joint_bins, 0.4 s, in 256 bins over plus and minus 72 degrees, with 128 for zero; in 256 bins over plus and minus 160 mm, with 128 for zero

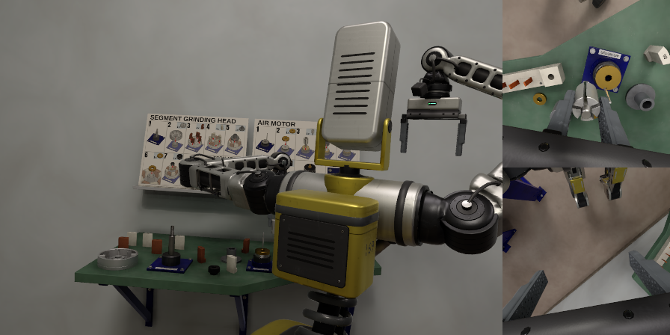R joints 139 33 -78 100 -37 115 -96, 255 -115 424, 0 0 -100, 0 100 0, 110. L joints 121 84 -109 123 -81 98 -109, 331 350 152, 1 0 -100, -51 86 0, 31. Torso joints 392. Base. Camera -714 -283 418, 81 58 -7, 58 -81 5

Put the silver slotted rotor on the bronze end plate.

128 128 128 128 128 128 128 255 126 144 129 134 121 130 119 2 128 128 128 128
